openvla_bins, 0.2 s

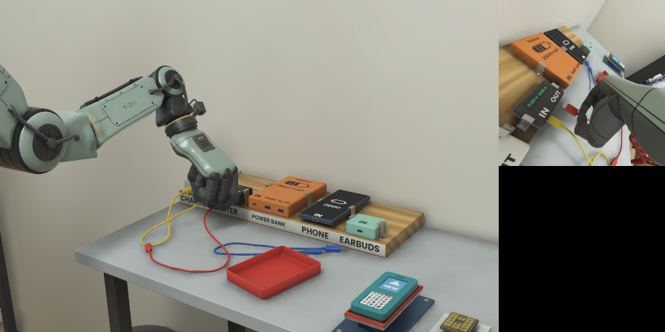R -73 87 1317, -5 94 35, 78 25 -57, 0, tips 22 46 129, 25 62 131, 8 54 76, -13 52 67. Base. Camera 543, -3 -95 -32

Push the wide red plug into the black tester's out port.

129 128 129 128 128 128 0 128 128 128 128 128 128 128 128 128 128 128 128 128 128 128
